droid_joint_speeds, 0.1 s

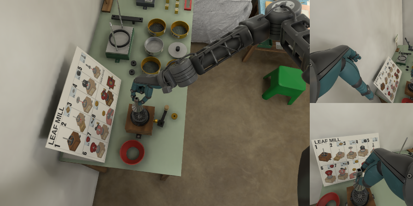R joints 17 72 -39 117 28 -43 99, 539 -314 251, 29 47 -84, 86 -51 1, 6, tips 16 31 124, 17 59 126, 7 45 62, -10 43 55. L joints 91 13 -35 63 70 -87 7, 650 40 703, 3 -33 -94, -77 60 -23, 96, tips 15 12 123, 21 -106 124, 4 -106 125, -13 -107 122. Torso joints 606. Camera 439 7 1022, 4 -38 -92, -99 -12 1

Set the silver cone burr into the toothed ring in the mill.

[-0.03, 0.01, 0.01, 0.01, -0.02, 0.03, 0.06, 1.00, 0.000, 0.000, 0.000, 0.000, 0.000, 0.000, 0.000, 0.000, 0.000, 0.000, 0.000, 0.000, 0.00, 0.00, 0.00, 0.00, 0.00, 0.00, 0.00, 0.00, 0.000, 0.000, 0.000, 0.000, 0.000, 0.000, 0.000, 0.000, 0.000, 0.000, 0.000, 0.000, 0.000]
